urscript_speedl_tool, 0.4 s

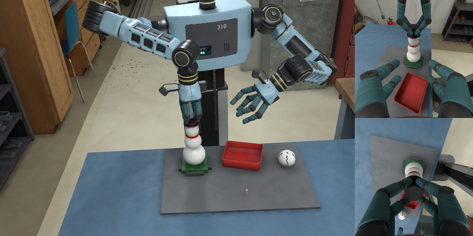R -11 651 985, 0 100 0, -18 0 98, 6, tips 19 -10 130, 19 11 129, -19 10 129, -19 -10 130. L 149 651 1005, -81 57 -10, -12 0 99, 55, tips 19 36 131, 19 -36 131, -19 -36 131, -19 36 131. Camera 863, -5 55 83, 100 8 0

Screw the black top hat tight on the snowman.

speedl(in_tool([0.000, 0.000, 0.000, 0.00, 0.00, 2.00]), a=5) # right
rq_move(255) # right
set_thumb([0.000, 0.000, 0.000]) # right
set_index([0.000, 0.000, 0.000]) # right
set_middle([0.001, 0.003, 0.001]) # right
set_ring([0.000, 0.000, 0.000]) # right
speedl(in_tool([0.000, 0.000, 0.000, 0.00, 0.00, 0.00]), a=5) # left
rq_move(128) # left
set_thumb([0.000, 0.000, 0.000]) # left
set_index([0.000, 0.000, 0.000]) # left
set_middle([0.000, 0.000, 0.000]) # left
set_ring([0.000, 0.000, 0.000]) # left
